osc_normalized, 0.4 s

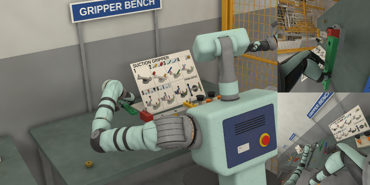R 288 -287 412, -19 97 -12, 93 14 -34, 81, tips 13 -10 103, 18 89 104, 3 89 105. L 642 124 156, 66 -5 -75, 8 100 -1, 13, tips 13 -22 104, 13 -57 105, 5 -38 53. Base. Camera -855 833 845, 83 -43 -36, -49 -87 -7

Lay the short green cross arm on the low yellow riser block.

[0.000, -0.002, 0.000, 0.000, 0.000, 0.000, -1.00, 0.000, 0.000, 0.000, 0.000, 0.000, 0.000, 0.000, 0.000, 0.000, -0.106, -0.506, 0.232, -0.006, 0.009, 0.031, 1.00, 0.008, 0.004, 0.000, 0.000, 0.000, 0.000, 0.000, 0.000, 0.000, 0.000, 0.000, 0.000]
